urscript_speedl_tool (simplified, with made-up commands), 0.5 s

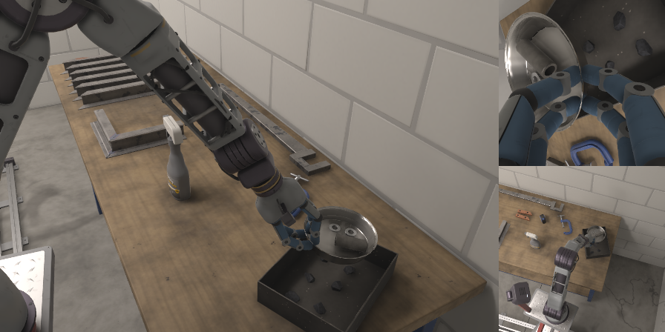R 119 583 632, 54 84 2, -82 53 -23, 0, tips 18 -6 146, 18 7 146, -18 6 146, -18 -7 146. Base. Camera 1623, 0 55 84, 100 0 0

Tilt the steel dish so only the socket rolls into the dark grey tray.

speedl(in_tool([0.028, -0.003, -0.002, -0.02, 0.07, -0.49]), a=5)
rq_move(255)
set_thumb([0.000, 0.000, 0.000])
set_index([0.000, 0.000, 0.000])
set_middle([0.000, 0.000, 0.000])
set_ring([0.000, 0.000, -0.002])
set_base([0.000, 0.000, 0.000])
